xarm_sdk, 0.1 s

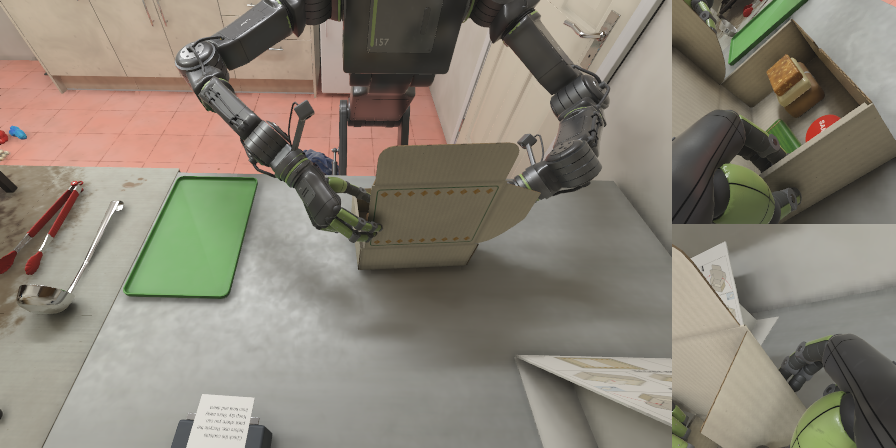R 570 -93 152, -5 88 -48, 100 6 1, 58, tips 16 9 124, 24 83 125, 6 83 125, -10 40 66, -22 40 59. L 516 119 49, 3 -13 -99, -7 99 -14, 0, tips 15 -40 124, 23 -55 125, 5 -55 125, -10 -42 56, -22 -42 51. Base. Camera 952 -154 588, -63 0 -77, -1 100 1
right.set_servo_cartesian([570.2, -93.4, 151.9, 179.3, -61.6, 94.1])
right.set_gripper_position(516)
right.move_thumb(15.6, 9.3, 124.2)
right.move_index(23.9, 82.6, 125.1)
right.move_middle(6.2, 82.6, 124.9)
right.move_ring(-9.5, 40.1, 65.9)
right.move_little(-21.8, 39.6, 58.9)
left.set_servo_cartesian([516.0, 119.0, 48.5, -172.2, 0.9, -175.7])
left.set_gripper_position(3)
left.move_thumb(14.7, -39.6, 123.7)
left.move_index(22.7, -54.8, 124.8)
left.move_middle(5.5, -55.1, 124.5)
left.move_ring(-10.1, -42.3, 56.0)
left.move_little(-21.9, -42.0, 50.7)
base.move(0.0, 0.0, 0.0)

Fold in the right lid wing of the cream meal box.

right.set_servo_cartesian([571.6, -93.2, 150.9, 179.4, -61.6, 94.0])
right.set_gripper_position(520)
right.move_thumb(16.5, 8.8, 124.2)
right.move_index(23.9, 83.3, 125.1)
right.move_middle(6.2, 82.7, 124.9)
right.move_ring(-9.6, 40.0, 65.9)
right.move_little(-21.3, 39.6, 58.3)
left.set_servo_cartesian([515.9, 118.6, 37.5, -172.6, 0.5, -175.7])
left.set_gripper_position(0)
left.move_thumb(19.0, -68.6, 109.6)
left.move_index(20.2, -40.5, 118.4)
left.move_middle(5.2, -42.6, 117.5)
left.move_ring(-10.2, -42.5, 55.8)
left.move_little(-21.4, -41.6, 51.5)
base.move(-0.1, 0.0, 0.0)
